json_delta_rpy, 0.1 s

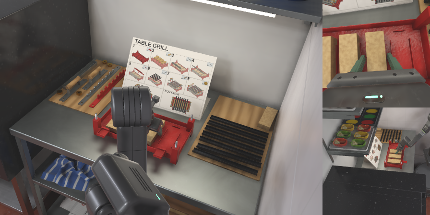R 563 31 47, 49 -13 -86, -26 -97 0, 66. Base. Camera -440 -106 982, 78 8 -62, 15 -99 6

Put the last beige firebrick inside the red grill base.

{"arm": {"position": {"x": -6.3, "y": 0.3, "z": 12.9}}}
